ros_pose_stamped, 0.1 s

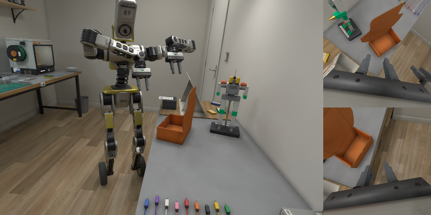R 434 37 233, 53 0 -85, 0 -100 0, 37. L 432 251 332, 53 0 -85, 0 -100 0, 37. Base. Camera 1453 -296 488, -86 39 -33, 39 92 6
right_pose: {position: {x: 0.4340, y: 0.0368, z: 0.2330}, orientation: {x: 0.961, y: 0.002, z: 0.276, w: 0.001}}
right_gripper: {position: 0.0374}
left_pose: {position: {x: 0.4319, y: 0.2507, z: 0.3322}, orientation: {x: 0.961, y: 0.000, z: 0.277, w: 0.001}}
left_gripper: {position: 0.0374}
base: {forward: 0.0000, left: 0.0000, turn_left: 0.000}

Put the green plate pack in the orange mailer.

right_pose: {position: {x: 0.4343, y: 0.0358, z: 0.2330}, orientation: {x: 0.961, y: 0.002, z: 0.276, w: 0.000}}
left_pose: {position: {x: 0.4322, y: 0.2499, z: 0.3322}, orientation: {x: 0.961, y: 0.000, z: 0.276, w: 0.000}}
base: {forward: 0.0000, left: 0.0000, turn_left: 0.052}
